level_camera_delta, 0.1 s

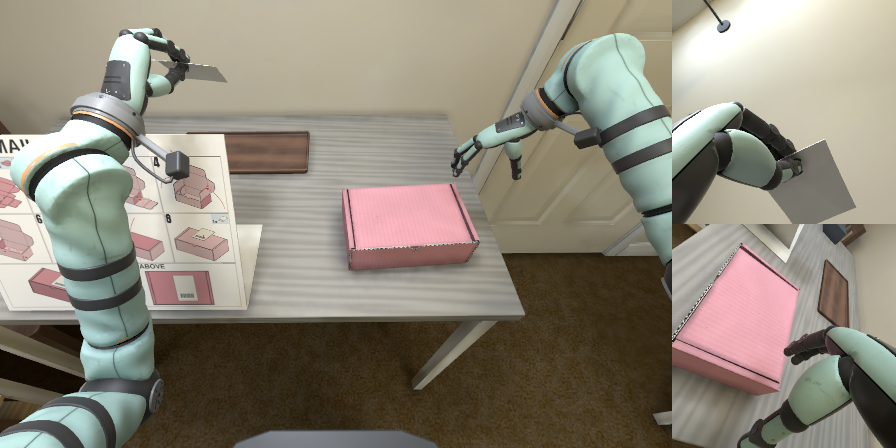R 271 388 418, 14 99 -4, -95 14 27, 81, tips 13 -11 103, 18 89 104, 3 90 105. L -203 191 414, 24 38 89, 4 92 -40, 0, tips 13 -35 104, 18 -43 105, 4 -45 105. Base. Head 0 43. Camera 1334, 0 79 61, 100 0 0

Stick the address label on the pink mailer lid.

R500500500500500500499t500500500i500501500m500500500 L562504486498501500500t502489496i499509496m500504498
